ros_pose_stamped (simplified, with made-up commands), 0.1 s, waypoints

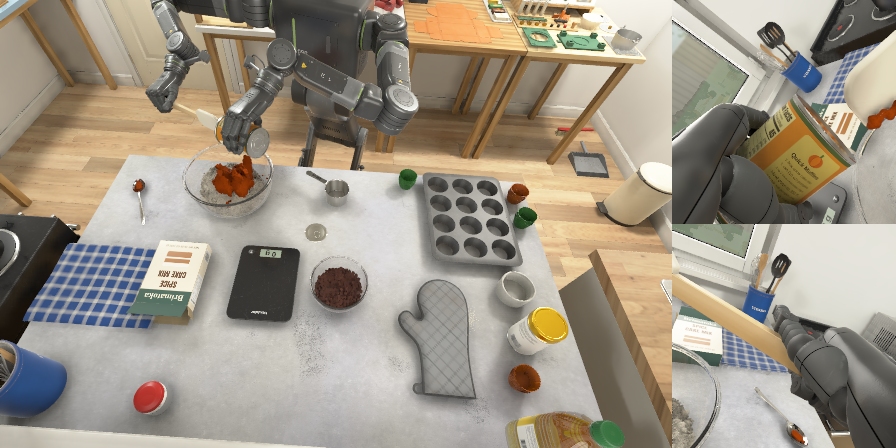R 464 -292 214, 47 24 -85, 88 -16 44, 0, tips 65 98 76, 23 44 58, 5 45 53, -13 42 47, -28 38 45. L 534 -1 284, 35 5 -93, -87 39 -31, 57, tips 17 -10 123, 21 -84 124, 4 -81 125, -12 -82 121, -28 -87 109. Base. Camera 1067 416 865, -55 -17 -82, -35 94 4
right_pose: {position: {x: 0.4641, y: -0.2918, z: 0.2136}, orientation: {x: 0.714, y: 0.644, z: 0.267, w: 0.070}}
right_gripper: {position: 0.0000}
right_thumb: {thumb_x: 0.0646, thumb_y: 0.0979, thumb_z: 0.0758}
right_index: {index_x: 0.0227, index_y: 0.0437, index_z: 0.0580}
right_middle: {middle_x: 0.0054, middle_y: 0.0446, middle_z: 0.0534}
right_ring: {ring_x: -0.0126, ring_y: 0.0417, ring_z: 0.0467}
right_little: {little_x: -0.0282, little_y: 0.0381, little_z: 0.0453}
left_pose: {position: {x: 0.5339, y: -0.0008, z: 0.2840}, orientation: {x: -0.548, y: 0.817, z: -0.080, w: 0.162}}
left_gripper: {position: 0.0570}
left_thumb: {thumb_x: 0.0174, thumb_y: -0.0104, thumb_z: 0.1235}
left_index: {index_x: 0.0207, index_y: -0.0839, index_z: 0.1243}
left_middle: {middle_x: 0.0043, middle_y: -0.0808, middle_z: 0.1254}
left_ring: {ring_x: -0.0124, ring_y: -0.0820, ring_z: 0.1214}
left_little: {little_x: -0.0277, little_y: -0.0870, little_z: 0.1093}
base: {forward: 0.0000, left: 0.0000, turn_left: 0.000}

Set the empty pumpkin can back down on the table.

right_pose: {position: {x: 0.4671, y: -0.2912, z: 0.2145}, orientation: {x: 0.710, y: 0.641, z: 0.278, w: 0.088}}
right_thumb: {thumb_x: 0.0643, thumb_y: 0.0952, thumb_z: 0.0794}
right_index: {index_x: 0.0233, index_y: 0.0451, index_z: 0.0565}
right_middle: {middle_x: 0.0055, middle_y: 0.0467, middle_z: 0.0532}
right_ring: {ring_x: -0.0125, ring_y: 0.0432, ring_z: 0.0467}
right_little: {little_x: -0.0281, little_y: 0.0379, little_z: 0.0450}
left_pose: {position: {x: 0.5339, y: -0.0009, z: 0.2841}, orientation: {x: -0.549, y: 0.818, z: -0.073, w: 0.153}}
left_gripper: {position: 0.0428}
left_thumb: {thumb_x: 0.0189, thumb_y: -0.0502, thumb_z: 0.1145}
left_index: {index_x: 0.0203, index_y: -0.0604, index_z: 0.1214}
left_middle: {middle_x: 0.0038, middle_y: -0.0697, middle_z: 0.1234}
left_ring: {ring_x: -0.0126, ring_y: -0.0777, ring_z: 0.1208}
left_little: {little_x: -0.0277, little_y: -0.0858, little_z: 0.1096}
base: {forward: 0.0000, left: -0.0001, turn_left: 0.000}
